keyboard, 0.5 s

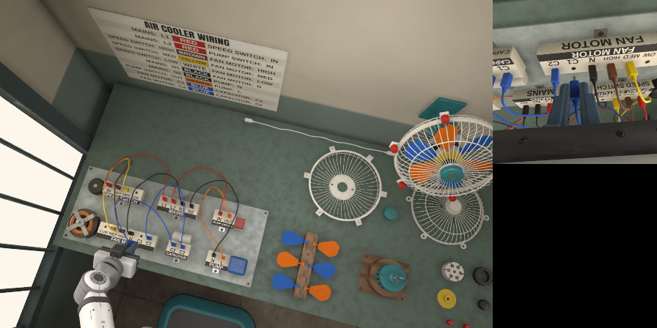R -342 1156 69, 13 85 51, -97 0 25, 11. Base. Camera 1255, 0 96 27, 100 0 0

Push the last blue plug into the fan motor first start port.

> f12 w1 x11
